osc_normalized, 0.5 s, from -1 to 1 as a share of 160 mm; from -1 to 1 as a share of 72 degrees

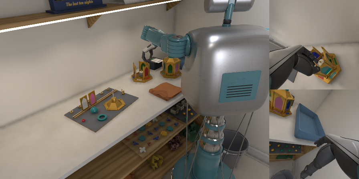R 399 -253 142, 0 0 -100, 100 0 0, 96, tips 15 -12 123, 21 106 124, 4 106 125. L 594 320 157, 1 -1 -100, 0 -100 1, 12, tips 15 -33 124, 21 -60 125, 4 -60 125. Base. Camera -878 512 733, 87 -4 -50, -8 -100 -6

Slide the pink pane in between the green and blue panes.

[0.000, 0.000, 0.000, 0.000, 0.000, 0.000, -1.00, 0.000, 0.000, 0.000, 0.000, 0.000, 0.000, 0.000, 0.000, 0.000, -0.338, 0.394, 0.191, 0.009, -0.004, -0.090, 0.75, 0.000, 0.000, 0.000, 0.000, 0.000, 0.000, 0.000, 0.000, 0.000, 0.000, 0.000, 0.000]
